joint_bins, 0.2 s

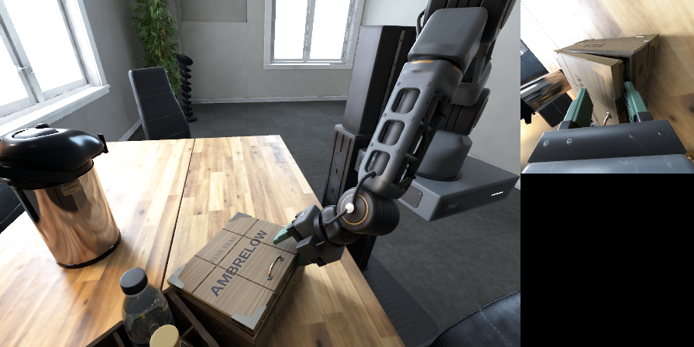R joints 65 45 107 -71 41 46, 150 -473 874, -49 -41 -77, 59 50 -64, 52. Torso joints 540. Camera 465 -658 1261, -81 30 -50, 34 94 1

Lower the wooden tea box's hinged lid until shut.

126 132 128 126 128 133 140 128
